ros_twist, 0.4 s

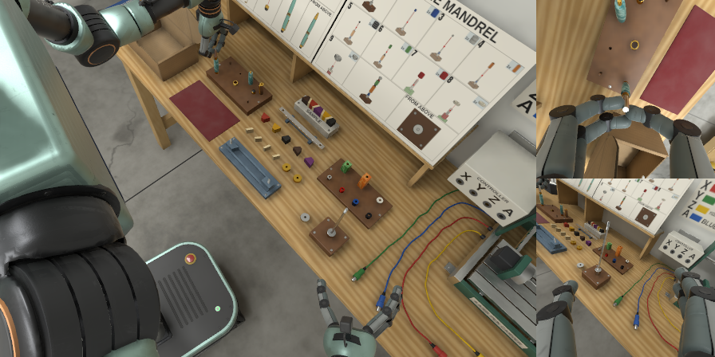R 408 -351 194, 75 55 -36, 66 -65 38, 126, tips 0 -75 146, 12 74 147, -12 74 147. L 504 430 110, -2 4 -100, -86 -51 0, 0, tips 0 9 130, 12 -10 132, -12 0 128. Base. Camera 170 -336 927, 27 35 -90, 84 -54 4

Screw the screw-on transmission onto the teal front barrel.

right_twist: {linear: {x: 0.000, y: 0.000, z: 0.000}, angular: {x: 0.00, y: 0.00, z: 0.00}}
right_gripper: {position: 0.126}
right_thumb: {thumb_x: 0.000, thumb_y: 0.000, thumb_z: 0.000}
right_index: {index_x: 0.000, index_y: 0.000, index_z: 0.000}
right_middle: {middle_x: 0.000, middle_y: 0.000, middle_z: 0.000}
left_twist: {linear: {x: 0.012, y: 0.001, z: 0.000}, angular: {x: -0.01, y: 0.09, z: -1.96}}
left_gripper: {position: 0.000}
left_thumb: {thumb_x: 0.000, thumb_y: -0.012, thumb_z: -0.010}
left_index: {index_x: 0.000, index_y: 0.008, index_z: -0.007}
left_middle: {middle_x: 0.000, middle_y: 0.008, middle_z: -0.007}
cmd_vel: {linear: {x: 0.000, y: 0.000}, angular: {z: 0.000}}
